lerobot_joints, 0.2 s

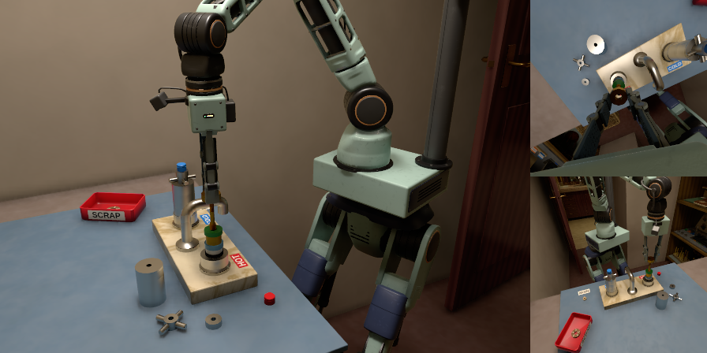R joints 49 27 57 101 -25 66 -131, 491 -38 222, -1 0 -100, -54 -84 0, 33. Torso joints 364. Base. Camera 992 601 581, -66 -65 -39, -70 71 0
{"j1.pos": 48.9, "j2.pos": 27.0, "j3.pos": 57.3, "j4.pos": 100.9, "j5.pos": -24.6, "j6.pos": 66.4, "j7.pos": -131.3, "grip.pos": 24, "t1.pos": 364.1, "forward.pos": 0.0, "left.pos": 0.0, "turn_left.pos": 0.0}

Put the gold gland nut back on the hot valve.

{"j1.pos": 47.6, "j2.pos": 28.8, "j3.pos": 55.7, "j4.pos": 103.1, "j5.pos": -26.5, "j6.pos": 63.0, "j7.pos": -129.9, "grip.pos": 0, "t1.pos": 364.0, "forward.pos": 0.0, "left.pos": 0.0, "turn_left.pos": 0.0}
